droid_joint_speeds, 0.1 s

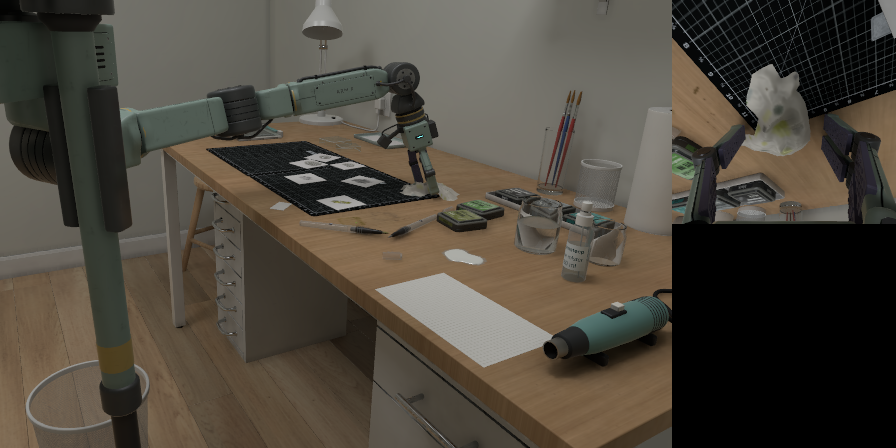R joints 13 91 77 49 -86 -81 10, 801 -483 765, 11 -32 -94, 94 33 0, 88. Torso joints 497. Camera -454 -579 1101, 91 23 -34, 25 -97 4

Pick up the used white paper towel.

[0.00, 0.00, 0.00, 0.00, 0.00, 0.00, 0.00, 0.27, 0.000]
